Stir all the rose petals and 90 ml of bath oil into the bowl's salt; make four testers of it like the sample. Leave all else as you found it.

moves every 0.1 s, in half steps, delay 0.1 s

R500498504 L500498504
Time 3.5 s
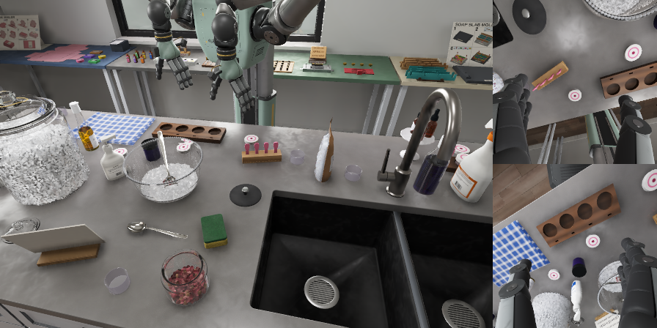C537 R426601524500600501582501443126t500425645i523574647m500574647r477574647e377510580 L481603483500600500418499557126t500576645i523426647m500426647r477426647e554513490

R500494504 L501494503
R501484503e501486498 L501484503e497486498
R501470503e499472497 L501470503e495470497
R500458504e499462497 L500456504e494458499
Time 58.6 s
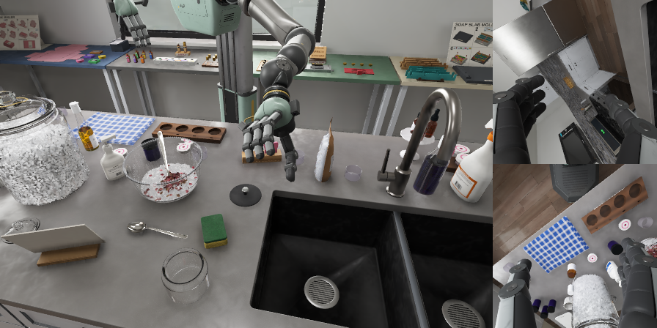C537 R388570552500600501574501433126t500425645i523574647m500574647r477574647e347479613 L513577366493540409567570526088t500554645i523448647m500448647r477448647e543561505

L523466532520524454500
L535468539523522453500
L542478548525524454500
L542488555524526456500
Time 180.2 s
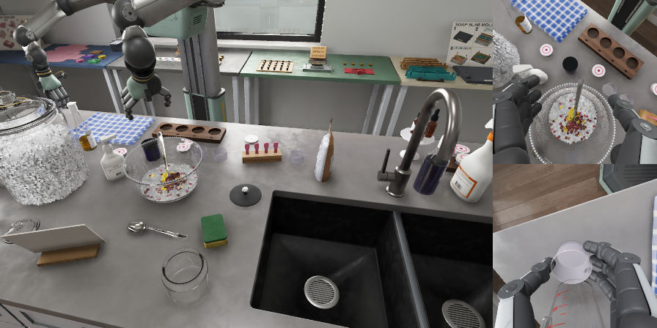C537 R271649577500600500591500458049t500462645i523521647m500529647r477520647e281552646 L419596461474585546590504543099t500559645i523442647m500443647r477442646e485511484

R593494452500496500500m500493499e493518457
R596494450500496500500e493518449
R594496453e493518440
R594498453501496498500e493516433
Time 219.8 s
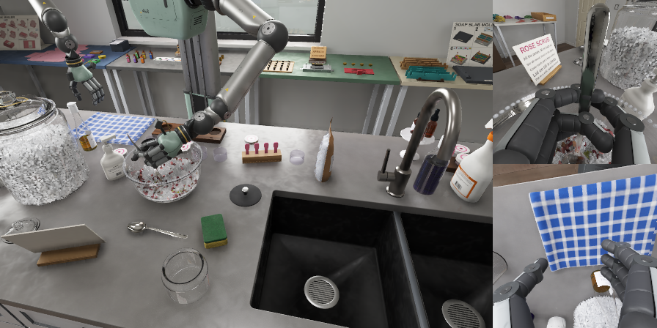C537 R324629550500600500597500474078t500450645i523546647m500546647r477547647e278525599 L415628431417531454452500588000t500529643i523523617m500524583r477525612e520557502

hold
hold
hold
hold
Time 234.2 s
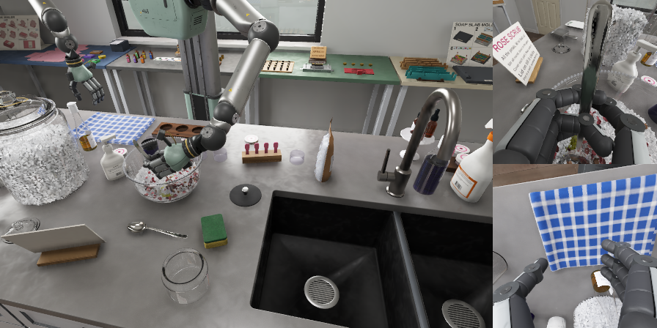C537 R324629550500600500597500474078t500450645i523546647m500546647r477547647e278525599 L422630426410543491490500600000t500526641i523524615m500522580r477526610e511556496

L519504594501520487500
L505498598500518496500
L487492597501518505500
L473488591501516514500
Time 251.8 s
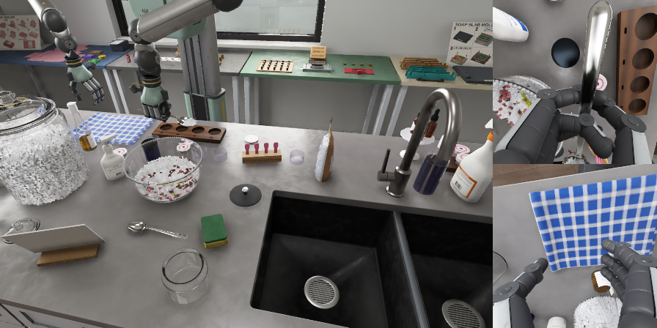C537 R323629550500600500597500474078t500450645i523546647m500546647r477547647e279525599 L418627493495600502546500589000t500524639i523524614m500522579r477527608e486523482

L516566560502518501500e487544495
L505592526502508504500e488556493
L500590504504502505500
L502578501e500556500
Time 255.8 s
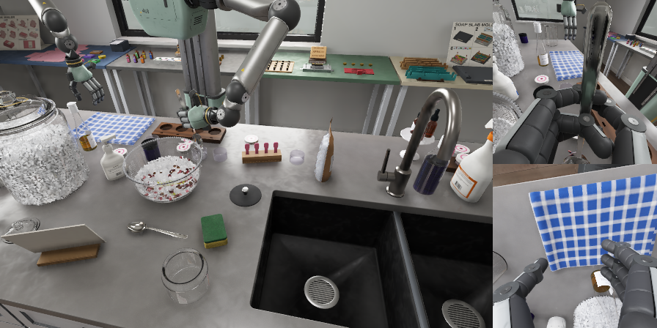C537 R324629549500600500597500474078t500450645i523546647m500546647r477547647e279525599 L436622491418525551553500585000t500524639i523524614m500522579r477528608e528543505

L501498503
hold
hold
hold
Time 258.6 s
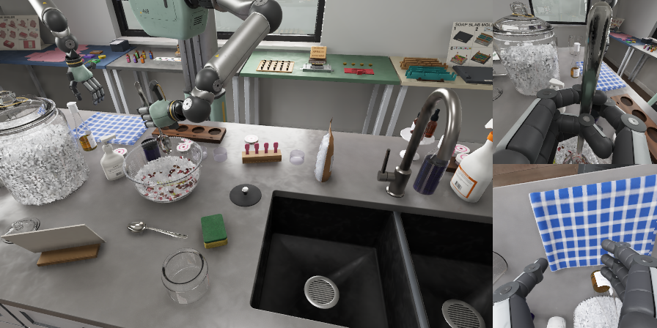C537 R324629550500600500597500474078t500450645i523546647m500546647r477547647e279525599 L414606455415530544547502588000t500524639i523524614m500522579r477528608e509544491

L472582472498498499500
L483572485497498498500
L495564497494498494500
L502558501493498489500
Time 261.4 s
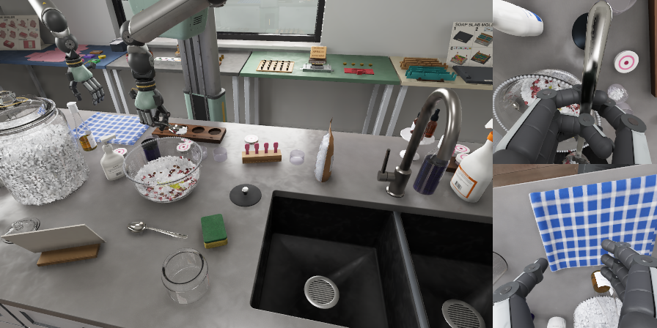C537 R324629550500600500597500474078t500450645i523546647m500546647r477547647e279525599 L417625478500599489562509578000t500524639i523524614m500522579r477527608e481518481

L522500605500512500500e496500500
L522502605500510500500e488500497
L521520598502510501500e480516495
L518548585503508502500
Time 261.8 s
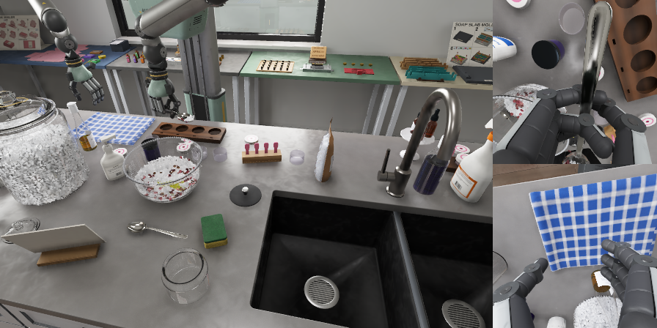C537 R323629550500600500597500474078t500450645i523546647m500546647r477547647e279525599 L422627501499599489568509573000t500524639i523524614m500522579r477527608e479519481

L508574549507506504500e495572493
Re499502497 L502594520509502508500e526596499
L502590504508500510500
L503576502508500507500e533570510
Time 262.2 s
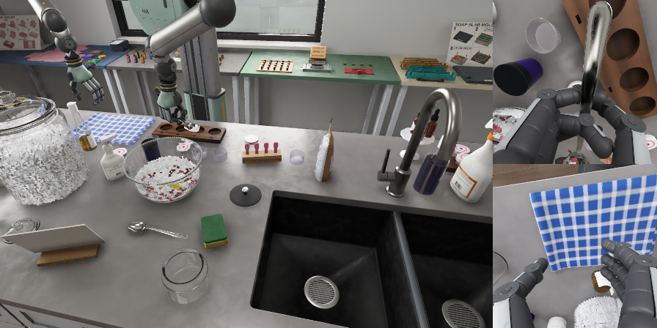C537 R323629549500600500597500474078t500450645i523546647m500546647r477547647e278526599 L423646507494600494569508572000t500524639i523524614m500522579r477527608e482537481

L502550501504500505500e526552511
L501528503e519534507
L501510503501500503500e510510503
Le505504503
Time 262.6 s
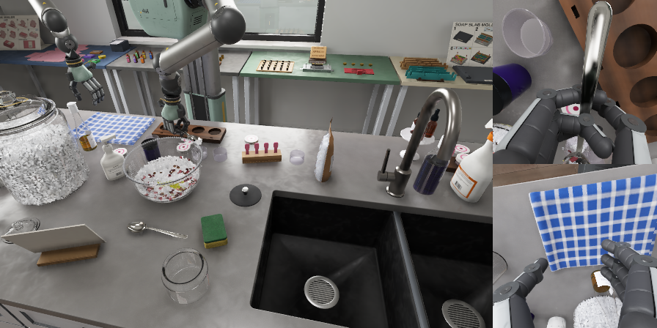C537 R323629550500600500597500474078t500450645i523546647m500546647r477547647e279525599 L423654507492600496569508572000t500524639i523524614m500522579r477527608e486544482

hold
hold
hold
hold
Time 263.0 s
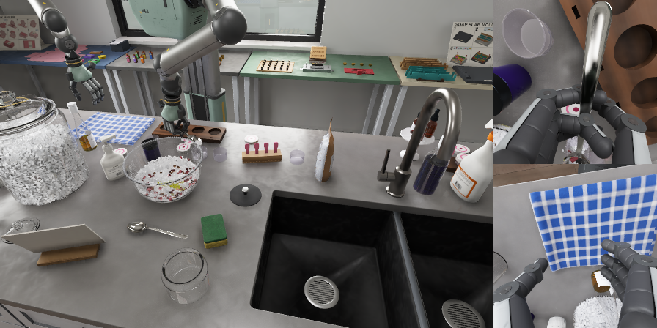C537 R323629549500600500597500474078t500450645i523546647m500546647r477547647e279525599 L423654507491600497569509572000t500524639i523524614m500522579r477527608e487545482

hold
L498492503503500502500
L496488507508500507500
L499482506514500513500
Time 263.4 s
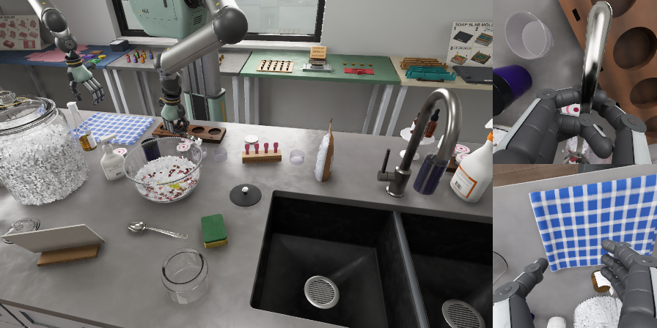C537 R323629550500600500597500474078t500450645i523546647m500546647r477547647e279525599 L422653508489599499569508572000t500524639i523524614m500522579r477527608e489544483

L501478503520500521500
L503474499524500526500
L507472500525500524500
L506468497525500524500
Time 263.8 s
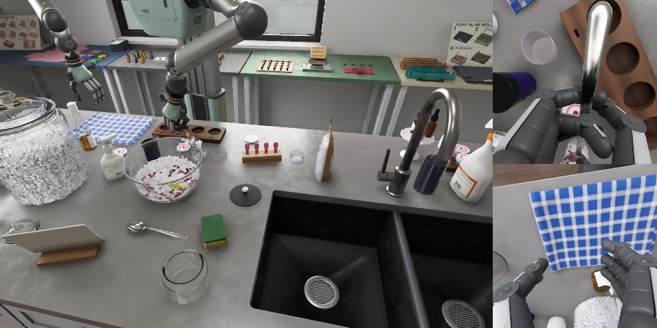C537 R324629550500600500597500474078t500450645i523546647m500546647r477547647e278525599 L422647508472595516567508573000t500524639i523524614m500522579r477527608e506542489

L507466495524498526500
L508466493527498525500
L511464490527500525500
L513462489524500526500e536490526
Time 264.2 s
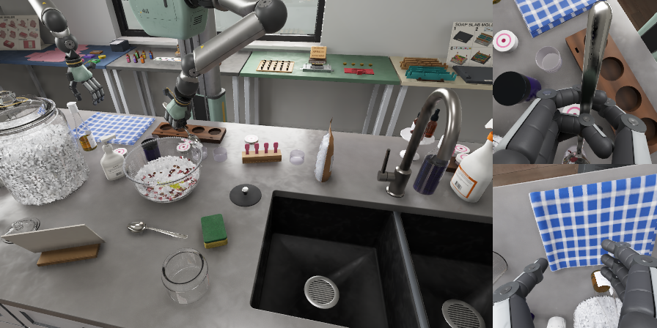C537 R323629549500600500597500474078t500450645i523546647m500546647r477547647e279525599 L423639506454583533566507575000t500524639i523524614m500522579r477527608e519540497

L515464490524500526500e529492522
L517464487527500525500e520496517
L518466485527500525500
L520468482527500525500
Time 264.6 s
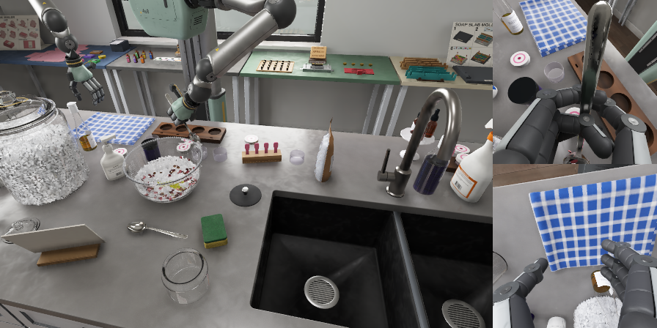C537 R324629549500600500597500474078t500450645i523546647m500546647r477547647e279525599 L427631503439564547564506576000t500524639i523524614m500522579r477527608e525539502

L520472482525500524500
L521472480524500526500
L524474479524500526500
L525476477525498524500
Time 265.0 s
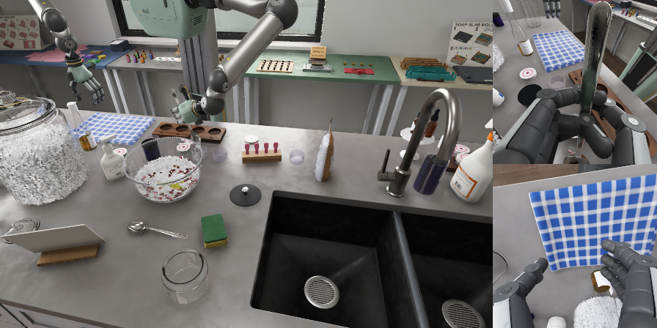C537 R324629549500600500597500474078t500450645i523546647m500546647r477547647e279525599 L432625498429542557564504577000t500524639i523524614m500522579r477527608e525541502

L522480478524500523500
L518486485518500517500
L510492492510500511500
L505496499504500505500
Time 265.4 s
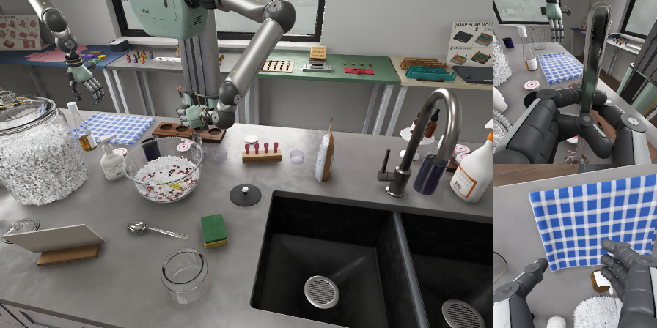C537 R324629549500600500597500474078t500450645i523546647m500546647r477547647e279525599 L436621494424524561563502578000t500524639i523524614m500522579r477528608e523544501

L501496503
hold
L500498504500500500500
hold
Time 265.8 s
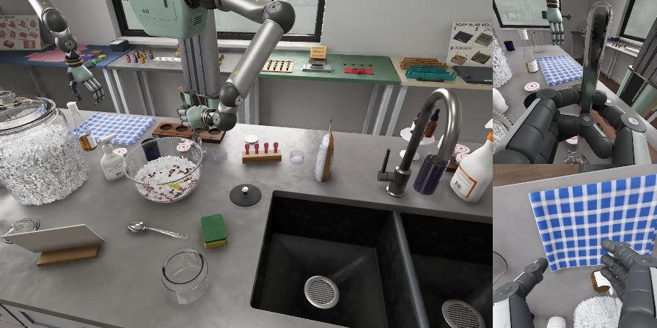C537 R324629549500600500597500474078t500450645i523546647m500546647r477547647e279525599 L436621494424523561563502578000t500524639i523524614m500522579r477528608e523544501

hold
L499498502
hold
hold
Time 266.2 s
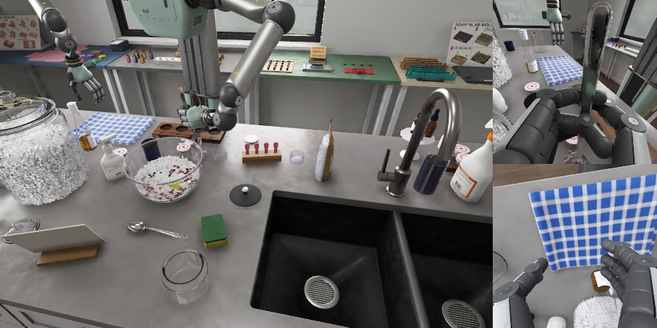C537 R324629549500600500597500474078t500450645i523546647m500546647r477547647e279525599 L436621494424523561563502578000t500524639i523524614m500522579r477528608e523544501

hold
hold
hold
hold
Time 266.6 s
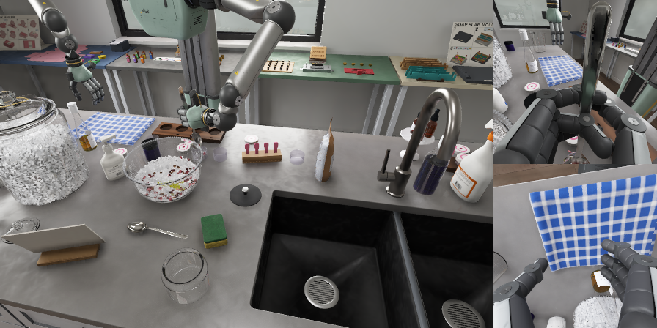C537 R324629549500600500597500474078t500450645i523546647m500546647r477547647e279525599 L436621494424523561563502578000t500524639i523524614m500522579r477528608e523544501

hold
L499488502
L499476502
L501460503
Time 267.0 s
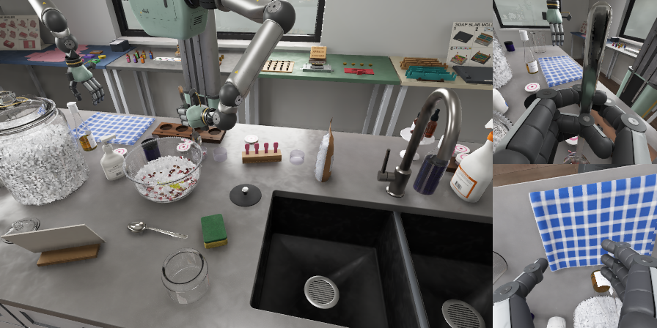C537 R324629549500600500597500474078t500450645i523546647m500546647r477547647e279525599 L436620494424523561563502578000t500524639i523524614m500522579r477528608e524544501

L501442503
L499422502498496499500
L496406500498492499500
L494402494499488497500
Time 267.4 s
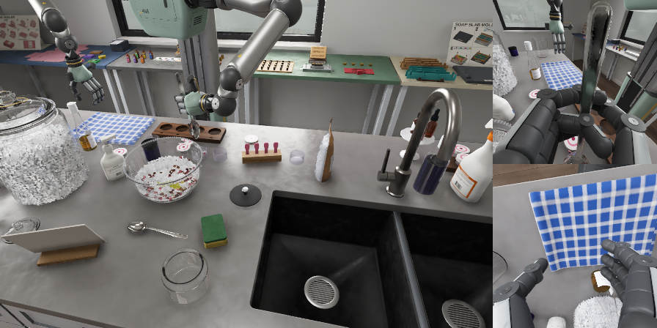C537 R324629549500600500597500474078t500450645i523546647m500546647r477547647e279525599 L436603493422524558561502580000t500524639i523524614m500522579r477528608e532538508

L488408484499488497500
L473444454499484497500
L456478421498480499500
L450496404498480499500e464498458
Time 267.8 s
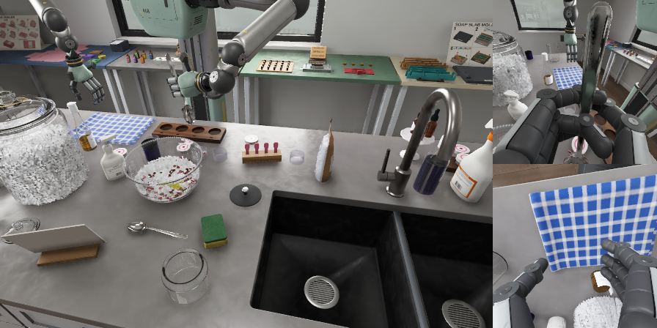C537 R324629550500600500597500474078t500450645i523546647m500546647r477547647e279525599 L431590483416526548551502586000t500524639i523524614m500522579r477527608e534536511

L451500402498480496500e460500458
L453504410498480496500e460508461
L455516423497480498500
L457544435497484498500
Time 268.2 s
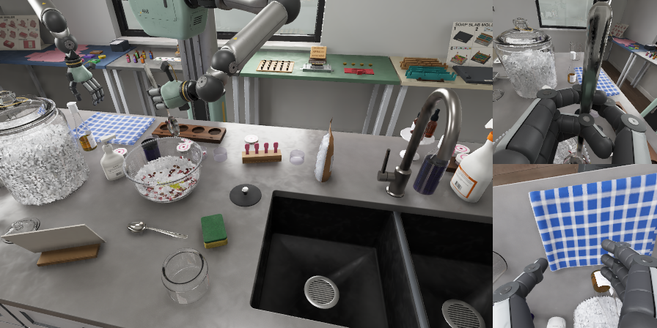C537 R324629549500600500597500474078t500450645i523546647m500546647r477547647e279525599 L420592462411528536538502592000t500524639i523524614m500522579r477528608e525537502

L459572448498488499500
L458588452498490499500
L461590456498492499500
L466584466498494499500
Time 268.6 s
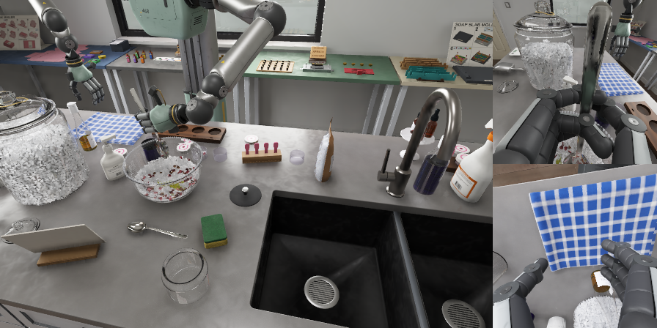C537 R324629549500600500597500474078t500450645i523546647m500546647r477547647e279525599 L411609450409529530532502595000t500524639i523524614m500522579r477528608e512547494

L476576477499494497500
L490572489498496496500
L500566500495498493500
L502550504491500481500
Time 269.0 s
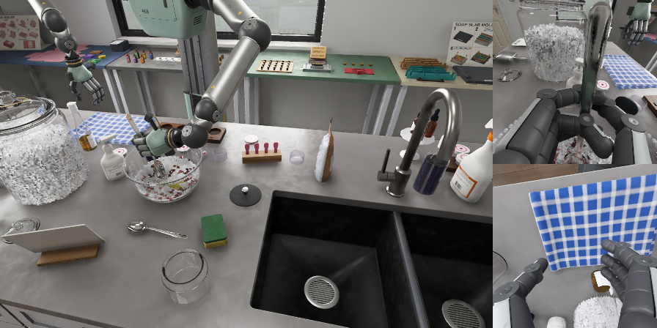C537 R324629549500600500597500474078t500450645i523546647m500546647r477547647e278525599 L408626446409532528530503595000t500524639i523524614m500522579r477528608e504555491

L501534503488500470500e482464483
L501524503485500466500e485454482
L503526502484500463500e482458483
L508530502484500463500e480464483
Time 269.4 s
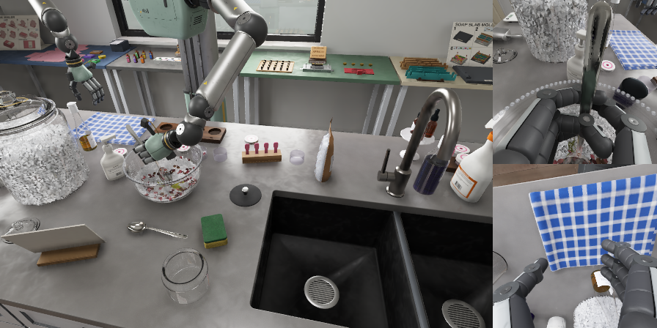C537 R323629549500600500597500474078t500450645i523546647m500546647r477547647e279525599 L409633446420555523531505595000t500524639i523524614m500522579r477527608e501547488

L512530500485500466500e477470484
L514530496485502466500
L515532497484502463500
L519526495484500463500
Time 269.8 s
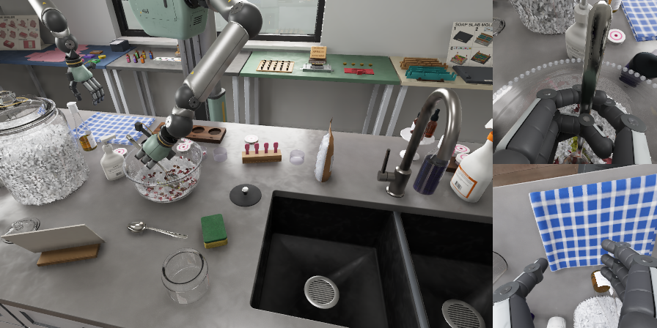C537 R324629549500600500597500474078t500450645i523546647m500546647r477547647e278525599 L412642445437576516532507594000t500524639i523524614m500522579r477527608e496541485

L522516494485500466500
L522498494485500466500
L515482497486500464500
L502464501486500464500e461468487
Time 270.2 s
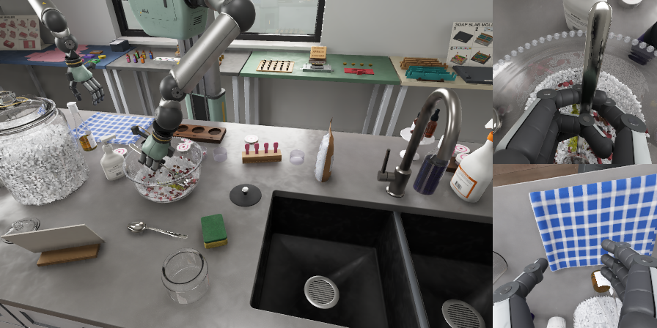C537 R324629549500600500597500474078t500450645i523546647m500546647r477547647e278525599 L416643443459591507534508594000t500524639i523524614m500522579r477527608e491535483

L490454506484502463500e451462485
L481448509483502465500e438456487
L477446512483500465500e425450489
L482448519485500466500e423456492
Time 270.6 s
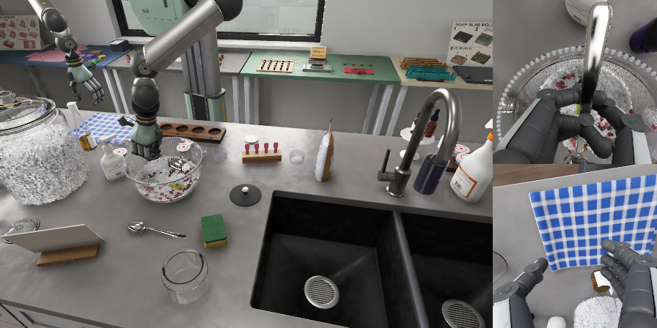C537 R323629549500600500597500474078t500450645i523546647m500546647r477547647e279525599 L413633444484599497536509593000t500524639i523524614m500522579r477527608e480525480

L491450527487502467500e438470496
L517462554491506476500e484486500
L543478581495508488500
L557490593499508495500
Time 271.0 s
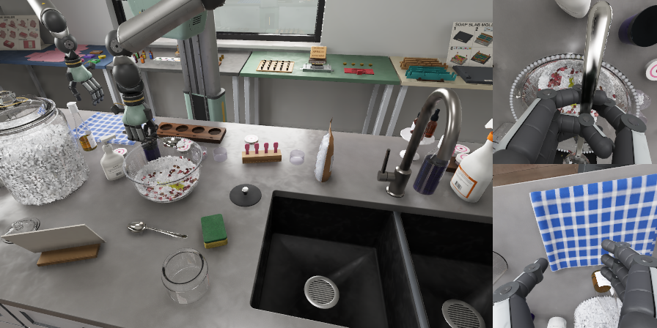C537 R323630550500600500597500474078t500450645i523546647m500546647r477547647e278525599 L416625456501599490541509591000t500524639i523524614m500522579r477527608e479520481

L557494596499508497500
L555498597500510500500e553496512
L552498598500510500500
L551498595501508498500
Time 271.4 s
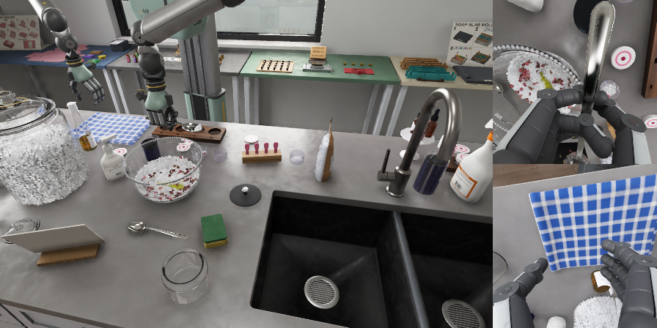C537 R324629550500600500597500474078t500450645i523546647m500546647r477547647e279525599 L428625477501599489547510588000t500524639i523525614m500521580r477528608e492520484

L552502593503508499500
L550520589502508501500e533516510
L546544580502508501500e526530506
L525574549504506505500e525564505
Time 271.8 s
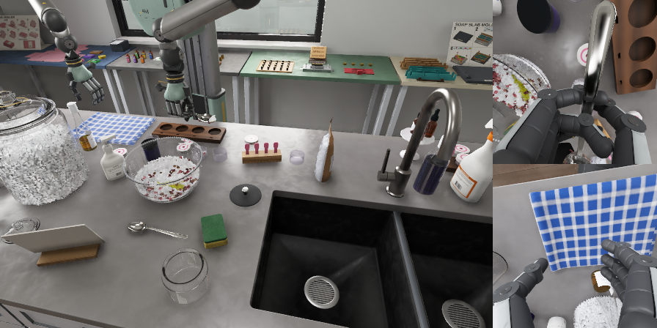C537 R323629550500600500597500474078t500450645i523546647m500546647r477547647e278525599 L437628494500599489552509585000t500524639i523525614m500521580r477528608e499522486

L505594519507502508500e529586510
L500594504508500510500e529578514
L500580500507500508500
L501552503503500506500
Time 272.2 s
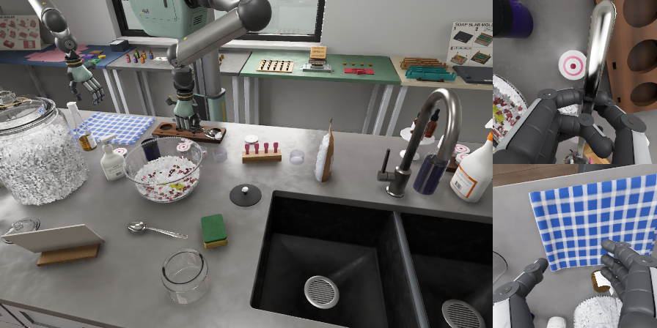C537 R323629549500600500597500474078t500450645i523546647m500546647r477547647e279525599 L439650498494600494553508585000t500524639i523525614m500521580r477528608e505540489

L500528504502500504500
L501510503501500503500
hold
hold
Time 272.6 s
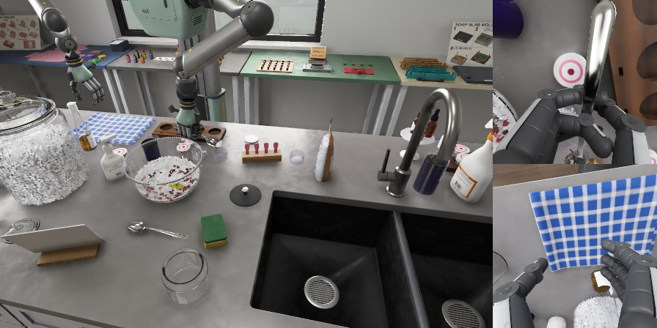C537 R323629550500600500597500474078t500450645i523546647m500546647r477547647e279525599 L439654498491600495552509585000t500524639i523525614m500521580r477528608e507542489

L499498502
hold
hold
L501494503502500504500
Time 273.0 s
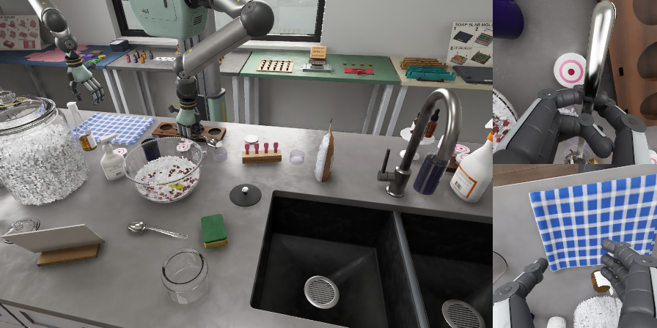C537 R323629549500600500597500474078t500450645i523546647m500546647r477547647e279525599 L439654498491600495552509585000t500524639i523525614m500521580r477528608e506542489

L501490503504500509500
L502484501509498517500
L504478500514498524500
L506474497518500529500
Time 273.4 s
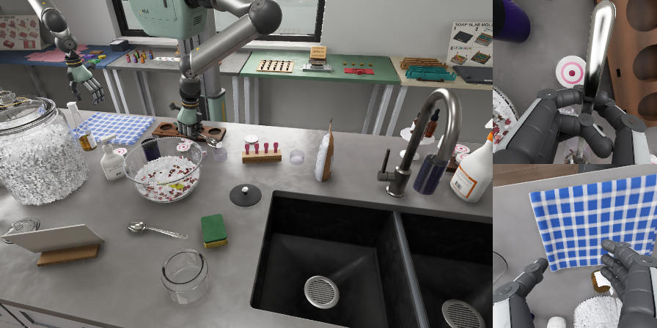C537 R323629549500600500597500474078t500450645i523546647m500546647r477547647e278525599 L439651498479598502551510586000t500524639i523525614m500521580r477528608e517541496

L508472498520500530500
L509470496520500530500
L510470494520500530500
L511466493520500530500
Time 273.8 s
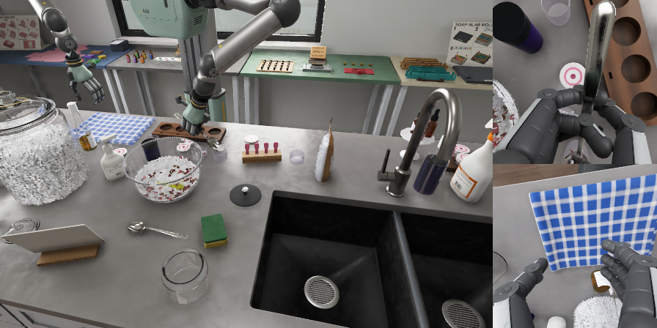C537 R324629549500600500597500474078t500450645i523546647m500546647r477547647e279525599 L440644497457589515549509587000t500524639i523525614m500521580r477528608e530539507

L513464494520498530500
L516464493520498530500
L518464492520500530500
L519464491520500530500
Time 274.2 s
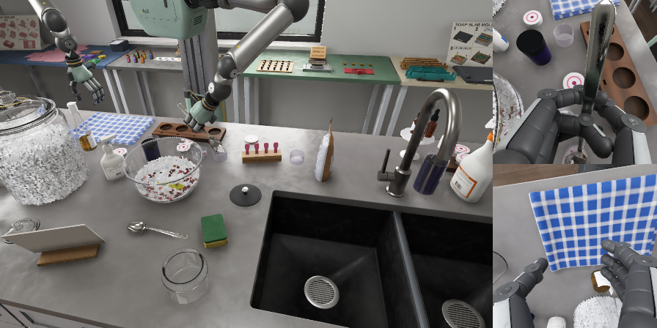C537 R324629549500600500597500474078t500450645i523546647m500546647r477547647e279525599 L444636495438574526547508588000t500524639i523525614m500521580r477528608e536537514

L519466488520500530500
L521468487520500530500
L522470485520500530500
L524472486520500530500
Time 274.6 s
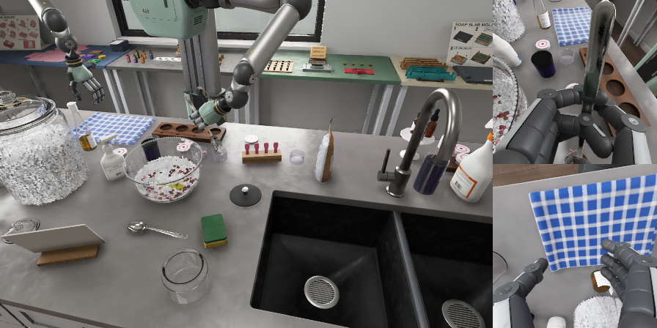C537 R324629549500600500597500474078t500450645i523546647m500546647r477547647e279525599 L448629491423554535545506589000t500524639i523525614m500521580r477528608e538538516

L527472486521498531500
L526474483520498530500
L524480486517500526500
L518486492511500520500
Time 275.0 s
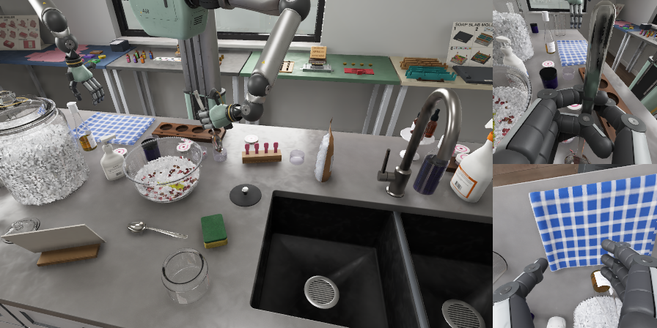C537 R324629549500600500597500474078t500450645i523546647m500546647r477547647e279525599 L454623488415533541544503590000t500524639i523525614m500521580r477528608e537539515

L512490495507500511500
L505492499503500506500
hold
L498498503
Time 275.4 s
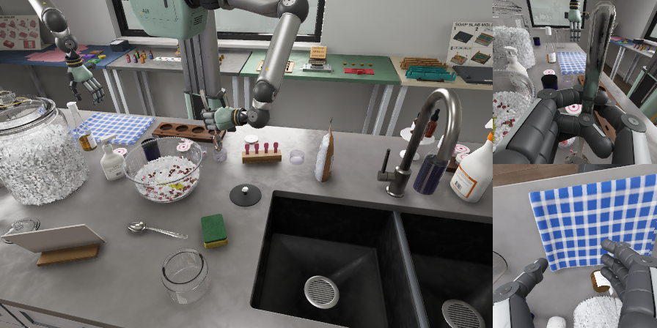C537 R324629549500600500597500474078t500450645i523546647m500546647r477547647e279525599 L456622487412523542544503590000t500524639i523525614m500521580r477528608e535541513

hold
hold
hold
hold
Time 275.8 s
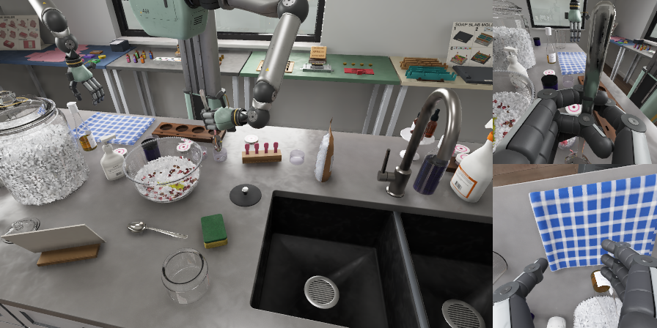C537 R324629549500600500597500474078t500450645i523546647m500546647r477547647e279525599 L456622487412523542544503590000t500524639i523525614m500521580r477528608e535541513

hold
hold
hold
hold
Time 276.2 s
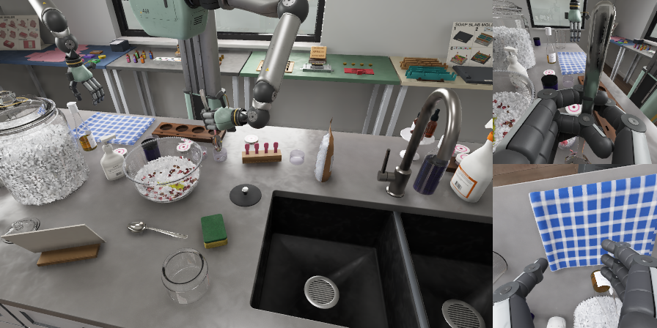C537 R324629549500600500597500474078t500450645i523546647m500546647r477547647e279525599 L456622487412523542544503590000t500524639i523525614m500521580r477528608e535541513

hold
hold
hold
L501488503
